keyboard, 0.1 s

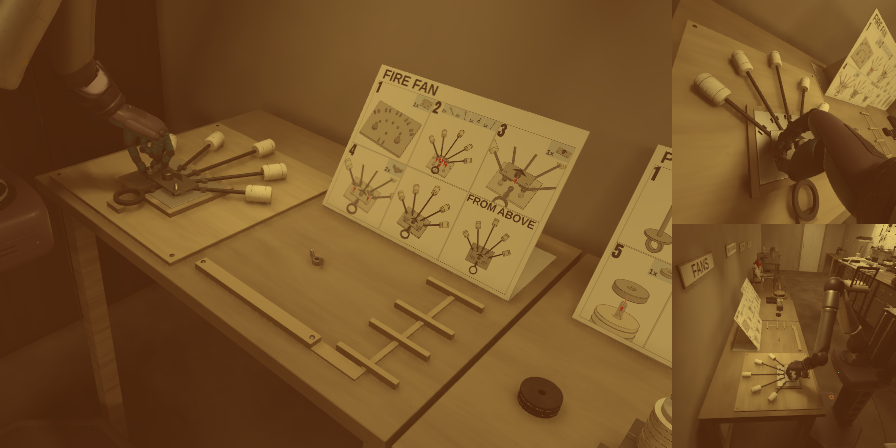R -336 562 1092, 0 100 1, 97 0 25, 11, tips 9 32 124, 23 54 124, 7 62 126, -10 43 56, -22 42 51. Base. Camera 612, 4 53 85, 100 -7 0

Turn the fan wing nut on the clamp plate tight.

> a1 r2 w1 q9 x11 thumb -4 0 0 middle 0 1 2
